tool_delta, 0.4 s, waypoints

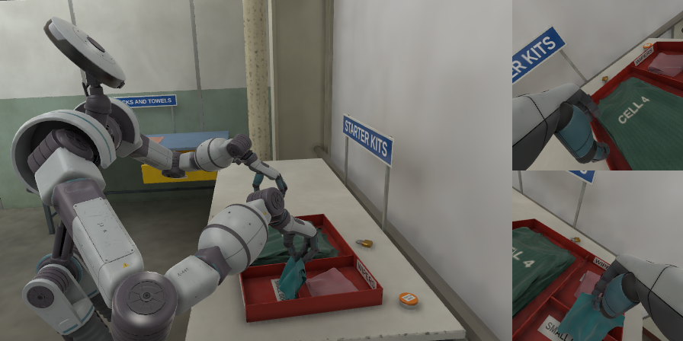R 110 605 1020, -3 99 12, 97 0 24, 0, tips 22 51 152, 29 69 155, 5 67 154. L 31 559 1420, 0 100 -1, -100 0 5, 59, tips 21 -18 153, 30 -98 154, 6 -98 155. Base. Camera 1539, -1 29 96, 100 4 0

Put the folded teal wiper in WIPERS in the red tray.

R494613561500490500500t502524490i500481492m501494497 L500500500500500500501t500500500m500500500 B500500500
